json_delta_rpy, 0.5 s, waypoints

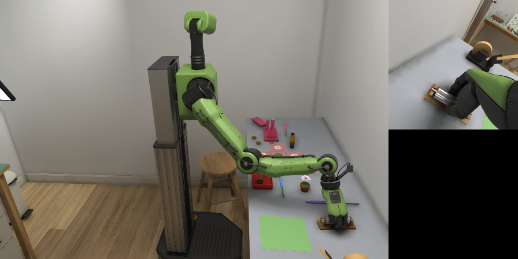R 615 -416 32, 8 27 -96, 17 -95 -26, 21, tips 15 27 124, 24 63 125, 6 63 126, -10 41 65. Base. Camera 307 -1393 872, -19 88 -43, 98 18 -6

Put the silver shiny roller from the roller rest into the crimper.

{"arm": {"position": {"x": 0.3, "y": -0.1, "z": 20.5}, "rotation": {"roll": -0.2, "pitch": 0.1, "yaw": -0.1}, "grip": 0.05, "thumb": {"thumb_x": 4.0, "thumb_y": 34.0, "thumb_z": -14.0}, "index": {"index_x": -3.0, "index_y": -16.4, "index_z": -6.0}, "middle": {"middle_x": -0.9, "middle_y": -17.4, "middle_z": -8.1}, "ring": {"ring_x": 0.0, "ring_y": 0.0, "ring_z": -5.5}}, "base": {"forward": 0.2, "left": 0.0, "turn_left": 0.0}}
